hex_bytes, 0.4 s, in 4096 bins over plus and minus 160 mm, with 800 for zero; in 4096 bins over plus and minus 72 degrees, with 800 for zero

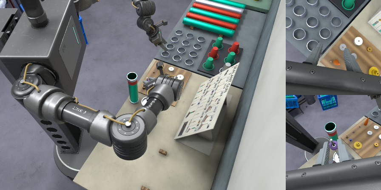R 5 805 648, -43 61 67, 84 0 54, 21. L 113 952 1040, 57 82 3, 5 0 -100, 53. Base. Camera 1109, -2 82 58, 100 2 0

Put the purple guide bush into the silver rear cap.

4D3807A71800800800EBE80080080080080080083A800800800
